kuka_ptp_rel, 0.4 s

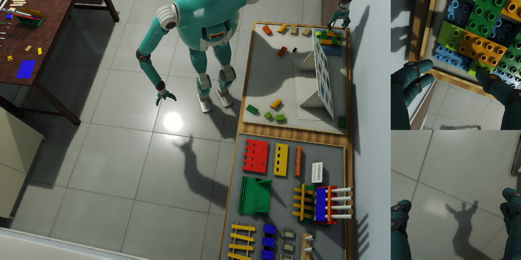R joints 8 44 -59 58 -150 17 131, 73 -419 339, 0 0 -100, 1 100 0, 126, tips 0 -75 146, 12 74 147, -12 74 147. L joints 102 119 -126 76 -62 52 -136, 257 743 830, 3 9 -100, -21 -97 -10, 60, tips 0 37 144, 12 -40 147, -12 -41 147. Torso joints 427. Base. Camera 1282 -361 2304, -41 4 -91, 31 95 -10

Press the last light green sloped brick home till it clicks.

R: PTP_REL {A1 -0.06, A2 0.05, A3 0.14, A4 0.19, A5 -0.15, A6 0.13, A7 0.07}
L: PTP_REL {A1 -0.15, A2 -0.44, A3 -0.53, A4 -0.25, A5 0.67, A6 -0.56, A7 -0.32}
L: GRIP(67.4)
L: SET_thumb({thumb_x 0.0, thumb_y 3.2, thumb_z 0.9})
